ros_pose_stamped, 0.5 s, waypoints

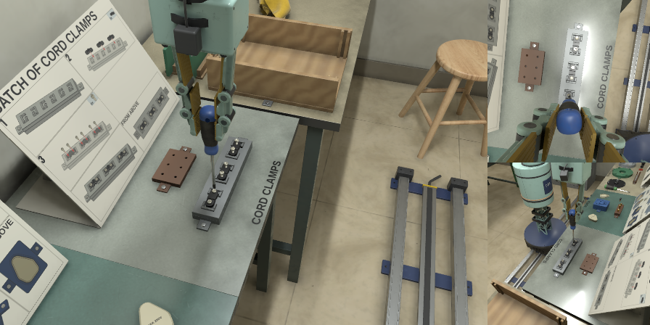R 626 -523 218, 0 0 -100, -100 0 0, 32. Camera 394 28 726, 21 -67 -71, -96 -29 0
pose: {position: {x: 0.6261, y: -0.5234, z: 0.2179}, orientation: {x: 0.707, y: -0.707, z: 0.002, w: 0.001}}
gripper: {position: 0.0319}

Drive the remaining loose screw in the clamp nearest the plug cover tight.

pose: {position: {x: 0.6235, y: -0.5239, z: 0.2187}, orientation: {x: 0.925, y: -0.379, z: 0.001, w: 0.002}}
gripper: {position: 0.0000}
